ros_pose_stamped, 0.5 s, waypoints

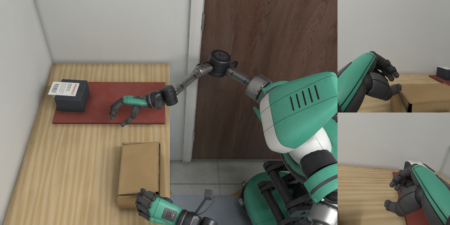R 802 -292 897, 66 21 -72, 69 -56 47, 31, tips 15 23 125, 21 70 125, 4 69 125, -12 70 122, -27 72 109. L 779 80 949, 33 -84 -43, -78 2 -63, 13, tips 15 -32 125, 21 -61 125, 4 -60 126, -13 -61 122, -28 -63 109. Base. Camera 884 689 2024, -19 -64 -75, -96 28 0
right_pose: {position: {x: 0.8022, y: -0.2918, z: 0.8968}, orientation: {x: 0.803, y: 0.463, z: 0.366, w: 0.080}}
right_gripper: {position: 0.0308}
right_thumb: {thumb_x: 0.0152, thumb_y: 0.0235, thumb_z: 0.1246}
right_index: {index_x: 0.0208, index_y: 0.0695, index_z: 0.1255}
right_middle: {middle_x: 0.0043, middle_y: 0.0691, middle_z: 0.1252}
right_ring: {ring_x: -0.0123, ring_y: 0.0699, ring_z: 0.1217}
right_little: {little_x: -0.0275, little_y: 0.0719, little_z: 0.1094}
left_pose: {position: {x: 0.7787, y: 0.0799, z: 0.9490}, orientation: {x: 0.468, y: -0.705, z: 0.521, w: 0.111}}
left_gripper: {position: 0.0132}
left_thumb: {thumb_x: 0.0150, thumb_y: -0.0323, thumb_z: 0.1246}
left_index: {index_x: 0.0209, index_y: -0.0607, index_z: 0.1254}
left_middle: {middle_x: 0.0045, middle_y: -0.0603, middle_z: 0.1258}
left_ring: {ring_x: -0.0126, ring_y: -0.0614, ring_z: 0.1216}
left_little: {little_x: -0.0280, little_y: -0.0631, little_z: 0.1094}
base: {forward: 0.0000, left: 0.0000, turn_left: 0.000}

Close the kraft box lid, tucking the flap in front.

right_pose: {position: {x: 0.8755, y: -0.3853, z: 0.8989}, orientation: {x: 0.813, y: 0.521, z: 0.171, w: 0.195}}
right_gripper: {position: 0.0306}
right_thumb: {thumb_x: 0.0155, thumb_y: 0.0236, thumb_z: 0.1246}
right_index: {index_x: 0.0208, index_y: 0.0697, index_z: 0.1259}
right_middle: {middle_x: 0.0043, middle_y: 0.0693, middle_z: 0.1253}
right_ring: {ring_x: -0.0123, ring_y: 0.0702, ring_z: 0.1217}
right_little: {little_x: -0.0275, little_y: 0.0720, little_z: 0.1095}
left_pose: {position: {x: 0.7535, y: -0.0106, z: 0.9482}, orientation: {x: 0.394, y: -0.821, z: 0.412, w: 0.032}}
left_gripper: {position: 0.0133}
left_thumb: {thumb_x: 0.0153, thumb_y: -0.0319, thumb_z: 0.1244}
left_index: {index_x: 0.0209, index_y: -0.0603, index_z: 0.1256}
base: {forward: 0.0000, left: -0.0002, turn_left: 0.000}
